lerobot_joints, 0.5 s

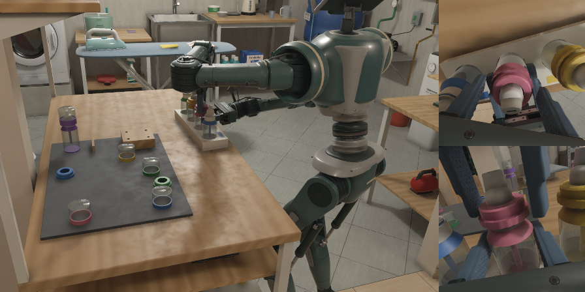R joints 43 5 -79 86 -15 -10 -121, 432 242 80, 38 92 -8, 92 -38 -1, 53. L joints 88 56 -87 110 -91 91 94, 432 242 125, 1 -1 -100, 64 -77 1, 67. Torso joints 417. Base. Camera -602 1170 639, 64 -63 -44, -69 -72 3
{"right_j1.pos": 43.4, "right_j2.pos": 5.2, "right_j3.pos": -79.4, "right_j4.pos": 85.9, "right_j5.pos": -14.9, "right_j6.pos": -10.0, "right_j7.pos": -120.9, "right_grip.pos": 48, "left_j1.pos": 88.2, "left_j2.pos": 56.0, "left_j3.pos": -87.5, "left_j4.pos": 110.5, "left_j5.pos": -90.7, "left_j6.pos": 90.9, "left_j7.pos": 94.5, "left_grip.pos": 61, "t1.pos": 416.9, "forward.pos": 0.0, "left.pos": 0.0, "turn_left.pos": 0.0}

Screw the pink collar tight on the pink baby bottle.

{"right_j1.pos": 43.4, "right_j2.pos": 5.2, "right_j3.pos": -79.4, "right_j4.pos": 85.9, "right_j5.pos": -14.9, "right_j6.pos": -10.0, "right_j7.pos": -120.9, "right_grip.pos": 40, "left_j1.pos": 88.1, "left_j2.pos": 55.9, "left_j3.pos": -87.5, "left_j4.pos": 110.5, "left_j5.pos": -90.9, "left_j6.pos": 91.0, "left_j7.pos": 95.5, "left_grip.pos": 38, "t1.pos": 416.9, "forward.pos": 0.0, "left.pos": 0.0, "turn_left.pos": 0.0}
